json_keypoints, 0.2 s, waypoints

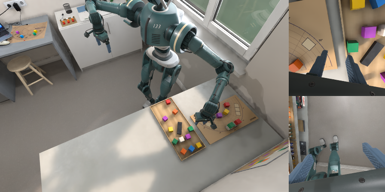R 348 -229 355, 0 0 -100, 0 -100 0, 110. L 237 569 104, 0 0 -100, 74 -67 0, 42. Base. Camera 763 606 1050, -37 -40 -83, -70 72 -3
{"right": {"points": [347.6, -229.0, 475.1, 347.6, -163.9, 355.2, 347.6, -293.9, 355.0]}, "left": {"points": [237.7, 569.1, 223.5, 260.0, 548.7, 103.4, 214.4, 590.2, 103.7]}, "base": [0.0, 0.0, 0.000]}

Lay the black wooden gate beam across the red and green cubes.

{"right": {"points": [347.9, -229.2, 475.0, 347.9, -164.0, 355.1, 347.9, -294.0, 354.9]}, "left": {"points": [275.8, 530.1, 211.5, 296.2, 507.6, 91.4, 254.7, 553.4, 91.6]}}
